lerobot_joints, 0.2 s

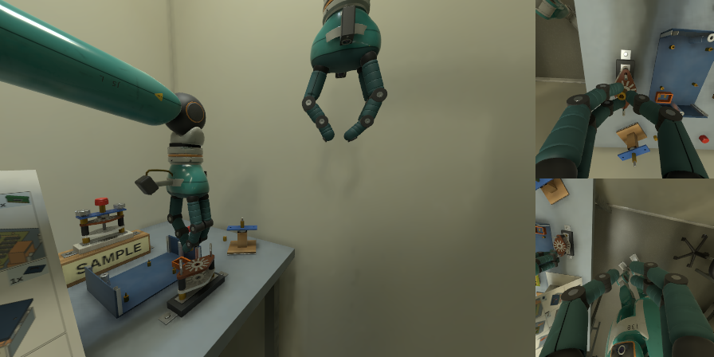R joints 106 70 -68 103 -68 102 3, 422 -208 322, 0 0 -100, -55 -83 0, 14, tips 0 -16 146, 12 15 146, -12 15 147. L joints 103 26 -89 59 -77 81 96, 555 21 124, 0 1 -100, 73 68 1, 0, tips 0 9 145, 12 -10 146, -12 -6 146. Torso joints 481. Base. Camera 196 -27 279, 95 -29 -11, -29 -96 0
{"right_j1.pos": 106.3, "right_j2.pos": 70.3, "right_j3.pos": -68.1, "right_j4.pos": 103.5, "right_j5.pos": -68.2, "right_j6.pos": 101.5, "right_j7.pos": 3.4, "right_grip.pos": 11, "right_thumb_x.pos": 0.0, "right_thumb_y.pos": -16.1, "right_thumb_z.pos": 145.7, "right_index_x.pos": 11.5, "right_index_y.pos": 14.8, "right_index_z.pos": 146.3, "right_middle_x.pos": -11.5, "right_middle_y.pos": 15.4, "right_middle_z.pos": 146.9, "left_j1.pos": 102.6, "left_j2.pos": 26.0, "left_j3.pos": -89.0, "left_j4.pos": 59.3, "left_j5.pos": -77.4, "left_j6.pos": 80.8, "left_j7.pos": 95.8, "left_grip.pos": 0, "left_thumb_x.pos": 0.0, "left_thumb_y.pos": 8.9, "left_thumb_z.pos": 145.1, "left_index_x.pos": 11.5, "left_index_y.pos": -9.6, "left_index_z.pos": 146.3, "left_middle_x.pos": -11.5, "left_middle_y.pos": -5.6, "left_middle_z.pos": 146.5, "t1.pos": 480.9, "forward.pos": 0.0, "left.pos": 0.0, "turn_left.pos": 0.0}

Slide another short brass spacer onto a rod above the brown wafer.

{"right_j1.pos": 106.2, "right_j2.pos": 70.3, "right_j3.pos": -68.1, "right_j4.pos": 103.4, "right_j5.pos": -68.2, "right_j6.pos": 101.5, "right_j7.pos": 3.4, "right_grip.pos": 11, "right_thumb_x.pos": 0.0, "right_thumb_y.pos": -16.1, "right_thumb_z.pos": 145.7, "right_index_x.pos": 11.5, "right_index_y.pos": 15.1, "right_index_z.pos": 147.1, "right_middle_x.pos": -11.5, "right_middle_y.pos": 15.3, "right_middle_z.pos": 147.0, "left_j1.pos": 102.5, "left_j2.pos": 26.1, "left_j3.pos": -89.0, "left_j4.pos": 59.6, "left_j5.pos": -77.5, "left_j6.pos": 80.4, "left_j7.pos": 96.1, "left_grip.pos": 0, "left_thumb_x.pos": 0.0, "left_thumb_y.pos": 5.9, "left_thumb_z.pos": 144.1, "left_index_x.pos": 11.5, "left_index_y.pos": -3.2, "left_index_z.pos": 143.8, "left_middle_x.pos": -11.5, "left_middle_y.pos": -6.6, "left_middle_z.pos": 146.5, "t1.pos": 480.9, "forward.pos": 0.0, "left.pos": 0.4, "turn_left.pos": 0.0}
